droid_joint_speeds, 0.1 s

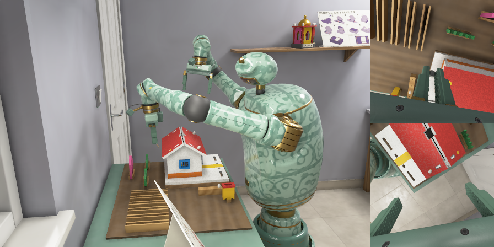R joints 146 63 -78 119 -115 154 113, 337 -275 1191, 14 4 -99, 93 -34 12, 110. L joints 122 3 -97 64 153 -118 100, 544 -3 1040, -7 1 -100, 0 -100 -1, 11. Torso joints 238. Base. Camera 515 1301 1479, -7 -96 -28, -100 8 -3

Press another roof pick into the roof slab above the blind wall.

[0.00, -0.03, 0.01, -0.01, 0.00, 0.00, 0.02, 0.00, -0.27, -0.44, 0.28, -0.41, 0.20, -0.36, 0.36, 0.93, -0.002, 0.000, 0.000, 0.00]
